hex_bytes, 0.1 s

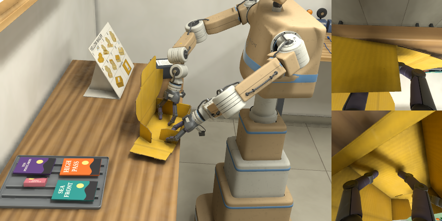R 28 1023 1739, -24 94 -22, 67 0 -74, 45, tips 0 -27 145, 0 34 149. L 44 1016 1583, -75 66 6, -2 6 -100, 0, tips 0 17 144, 0 1 143. Base. Camera 1048, 2 49 87, 100 -3 0

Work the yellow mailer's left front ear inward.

7ED8078108008008008D28007F28098007D37FB8088127FE80C801803FFF800800800800800800800800800
